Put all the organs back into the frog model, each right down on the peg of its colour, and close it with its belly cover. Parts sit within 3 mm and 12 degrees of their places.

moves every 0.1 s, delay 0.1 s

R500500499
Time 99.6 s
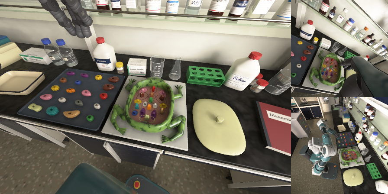C550 R459517290500600500547500589096t515488623i521606624m504606625r487607622l472604602e528486263 E527549

R500498499
R500492499e500492500
R499484498e500483500
R499478498e500478500
R499474498e499477499
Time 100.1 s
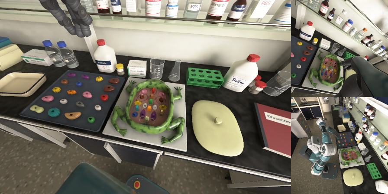C550 R459517290500600500547500588096t515488623i521606624m504606625r487607622l472604602e528486263 E527549

R500473499e499477498
R500477499e500479499
R500480499e500480500
R499480499e500480500
R499480499e500480500
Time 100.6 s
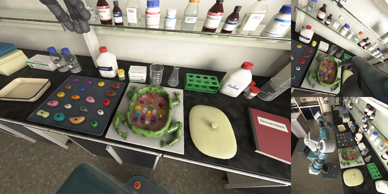C550 R459515290500600500547500588096t515488623i521606624m504606625r487607622l472604602e528486262 E527549

R500481498e500480501
R500482498e501480501
R500485499e501481502
R500491499e501487502
hold
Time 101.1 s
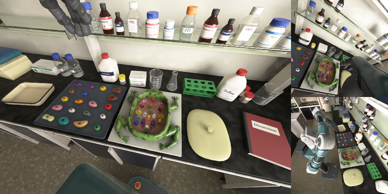C550 R459517290500600500547500589096t515488623i521606624m504606625r487607622l472604602e529486263 E527549

hold
hold
hold
hold
B500502503
B500508509
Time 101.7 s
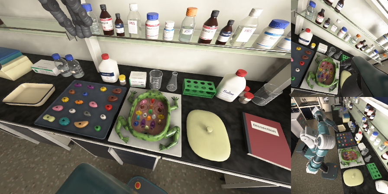C550 R459517290500600500547500588096t515488623i521606624m504606625r487607622l472604602e528486263 E527549

B499516519
B499525528
B498533537
B498539545
B497545552
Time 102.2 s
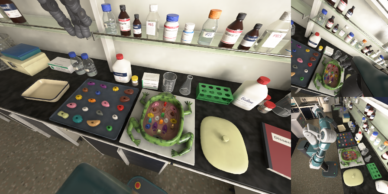C550 R459517290500600500547500589096t515488623i521606624m504606625r487607622l472604602e528486263 E527549

B496549557
B495553561
B495556565
B495558567
B495559568
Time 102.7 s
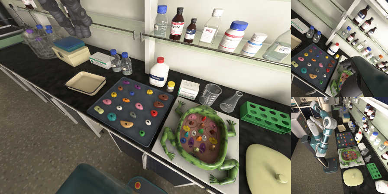C550 R459517289500600500547500589096t515488623i521606624m504606625r487607622l472604602e528486262 E527549

B495558568
B495556566
B495554563
B496550558
B497545552
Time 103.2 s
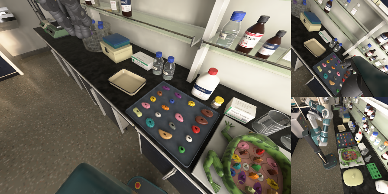C550 R459517289501600500547500588096t515488623i521606624m504606625r487607622l472604602e529486262 E527549

B497539546
B498533539
B499526530
R501500498 B499518521
B499510512
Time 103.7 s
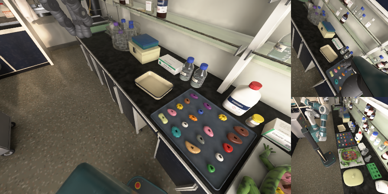C550 R460517289501600500547500588096t515488623i521606624m504606625r487607622l472604602e530486262 E527549

hold
hold
hold
hold
hold
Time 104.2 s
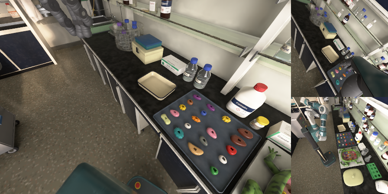C550 R459517290500600500547500589096t515488623i521606624m504606625r487607622l472604602e528486263 E527549

hold
hold
hold
hold
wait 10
Ri498500500m500487500r500495501
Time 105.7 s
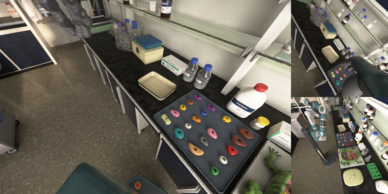C550 R459517290500600500547500588096t515488623i521606624m504606625r487607622l472604602e529486263 E527549

Ri496500500m500461491r500472499l501485506
Ri495500500m501444468r501440477l505454502
Rm502454454r502442452l507437477
Ri498500500m502477460r505467448l506453454
Rm501494479r502492471l504482458
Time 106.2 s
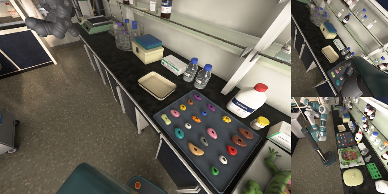C550 R459517290500600500547500588071t515488623i516604624m506544581r490540578l478539582e529486263 E527549

hold
Rr500500498l501500496
R500500499r500501496l501500497
R502500503500499500500r500500498l501500498
R506501511499496501500r500500498
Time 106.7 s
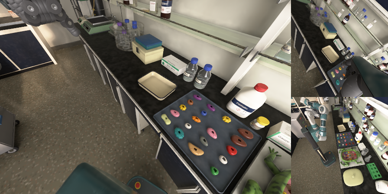C550 R460517290500600500546500589072t515488623i515605624m506543575r490540567l479538560e529486263 E527549

R511503521499493502500e519504507
R518505531499490503500e528506508
R525508540499487503500l500501500e536511511
R532514548499484502500e542516513
R539521554500482501500e548522514
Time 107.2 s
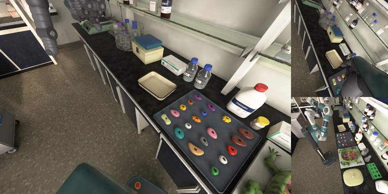C550 R471521309497600496526504596072t515488623i515605624m506543575r490540566l479539560e545492269 E527549

R546529557501481501500e553528513
R553540557502479499500e556534510
R559551555503478497500e557540506
R562563549504477496500e557545502
R563573540504477495500e555548497
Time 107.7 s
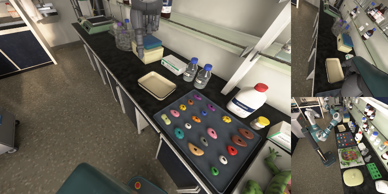C550 R500546340501600498486502599072t515488623i515606624m506543575r490540566l479539560e574511273 E527549

R562580529504477494500e551550492
R557584518505478493500e545550488
R551583506505479493500e539548484
R543579497504481493500e533545482
R535572490503483494500e526539482
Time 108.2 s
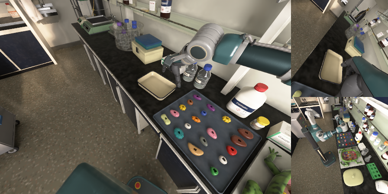C550 R531590348512599508448500586072t515488623i515606624m506543575r490540566l479539560e597537266 E527549

R526562486503485496500e521530481
R519549486502488497500
R513535488502491498500
R507521492501495499500
R502509495500498499500
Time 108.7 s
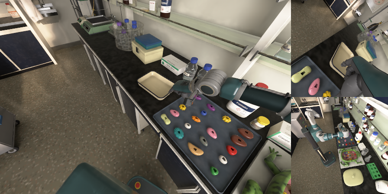C550 R541614342515598514432500573072t515488623i515606624m506543575r490540566l479539560e605549258 E527549

hold
hold
R499499500
Rt500501500i500499500
Rt500506502i500494502
R499500499500501499500t500512501i500489501
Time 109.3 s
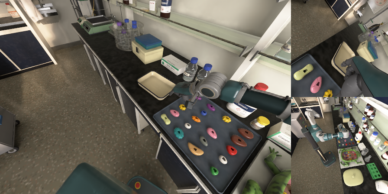C550 R541615342515598514431500573069t515490623i516604624m506543575r490540566l479539560e605549258 E527549

R499516499t500513501i500491501
R498539499500501500500t500504500
R499544499500501500500t500503500i500496500
R499534499t500504500i500494500m500500499e497515504
R499524499t500499500i500499500m500500499e498511502
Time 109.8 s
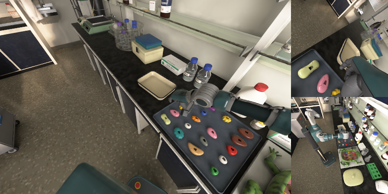C550 R542631341516598514433501574051t515501625i516591625m506543574r490540566l479539560e604557260 E527549

R498521499t500501500i500498500e498514501
R499517499i500501500m500500501e498512501
R499513500e498507502
R499507500
hold
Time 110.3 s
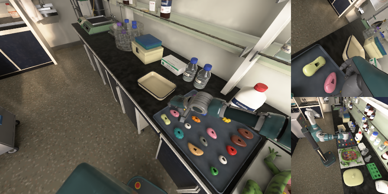C550 R542639341516598514433501574050t515502625i516591625m506543575r490540566l479539560e603562261 E527549

hold
hold
R498500499
hold
R498499499
R498499499
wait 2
R498504499
R498508498
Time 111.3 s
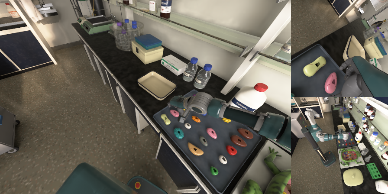C550 R541640341516598514433501574050t515502625i516591625m506543575r490540566l479539560e603563261 E527549

R498510498
R499511499t500501500i500497500
R499510500t500504500i500496500
R499507500
R499503499500500499500t499500500i500499500
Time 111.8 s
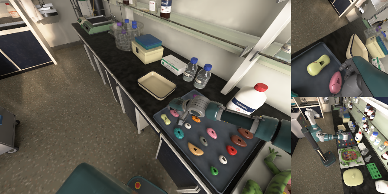C550 R541645341516598514433501574046t515504625i516588625m506543575r490540566l479539560e602566261 E527549

R499501499t500504500i500494500m500500498r500500498l500500499
Rt500501500i499500500m500500499r500500499l500499500
Rt500502500i499497500
Rt500506500i500494500m500500497r500501498l500500498
Rt500503500i500496500m500500501r500500501l500501500
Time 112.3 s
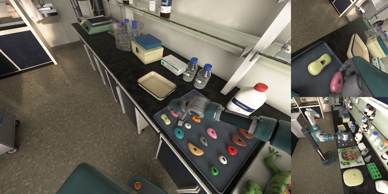C550 R541646341517598514433501574040t515508625i515583626m506543573r490540565l479539559e602567261 E527549

Rt500503500i500495500
Ri500497500m500500502r500500501
Rt500505500i501494500m500500497r500500497l500500498
hold
Rt500506500i500494500m500500497r500500497l501500497
Ri500494499m500500497r500500497l501501498
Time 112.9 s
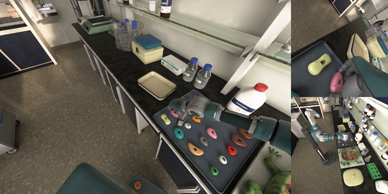C550 R541646341516598514433501574038t515509625i515581626m506543571r490540563l479540557e602567261 E527549

Rt501507499m500500497r500500497l501501498
Rm500500497l500500498
Rt501507500m500500497r500501498l500500498
R499497499
R499493499
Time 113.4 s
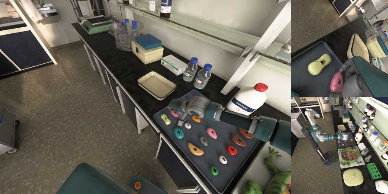C550 R541645341517598514433501574038t515509624i515581625m506543566r491541559l479540554e602566261 E527549

R498487500m500501499r499501499l500501499
R499482499
R503477496500499500500
R509473492500498500500
R516472486500497500500e513477482
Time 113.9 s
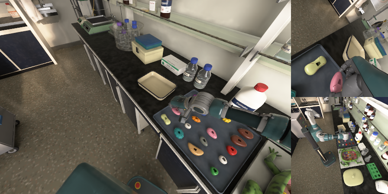C550 R544635339516598514432501573038t515509625i515581625m506544565r490542558l478541553e605560258 E527549

R523473480500496500500e517476473
R531477473500494500500
R538482468500493500500
R543488464499492500500
R546493462499492500500
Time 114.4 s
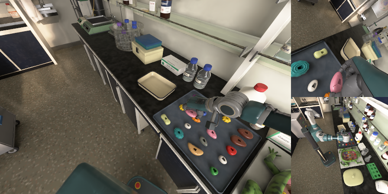C550 R562624324514598516424501565038t515509625i515581625m506544565r490542558l478541553e615552236 E527549

R547497462499491500500
R547500462499491500500
R547500462500491500500e504505451
R547500461500491499500e500503455
R547499461499491499500e498503460
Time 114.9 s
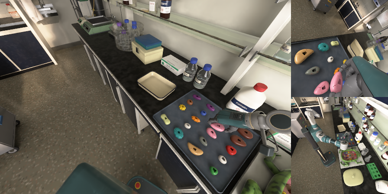C550 R588623304511598518414500551038t515509625i515581625m506544565r490542558l478541553e618555208 E527549

R548500461499491499500e496503465
R548500462499491500500e496501471
R547500462499491500500
R547500462499491499500
R548500461499491499500
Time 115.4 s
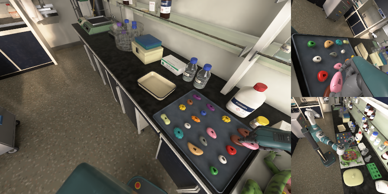C550 R615623282508598518407501536038t515509625i515581625m506544565r490542558l478541553e616555192 E527549

R548500461499491499500
R547500462499491499500
R544501464499492499500
R541502468499493499500
R534505472499494499500
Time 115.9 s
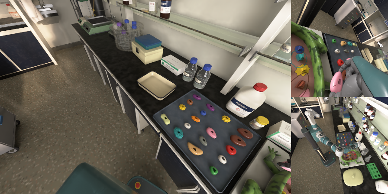C550 R640624262505598519402501521038t515509625i515581625m506544565r490542558l478541553e615556189 E527549

R527506478499495499500
R519506485499496499500e504499511
R512505491499497499500
R505503495
R500503497
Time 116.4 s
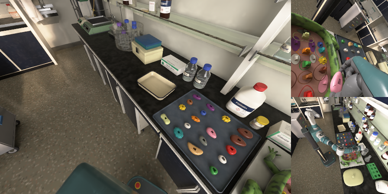C550 R649627255504598519401501515038t515509625i515581625m506544565r490542558l478541553e616556192 E527549

hold
Rt500506500
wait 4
R498498500
hold
hold
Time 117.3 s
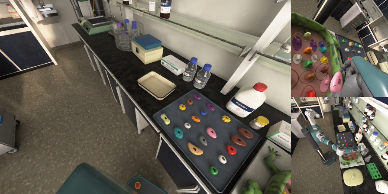C550 R649627255504598518401501515038t515509625i515581625m506544565r490542558l478541553e616556193 E527549

hold
R497505500
R497511500
R497512500
R497510499
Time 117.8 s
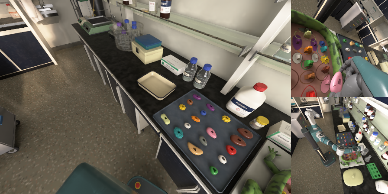C550 R649631255504598518401501515038t515509625i515581625m506544565r490542558l478541553e616557193 E527549

R498510499
R498510500
R498510500
R498510499
R499507499
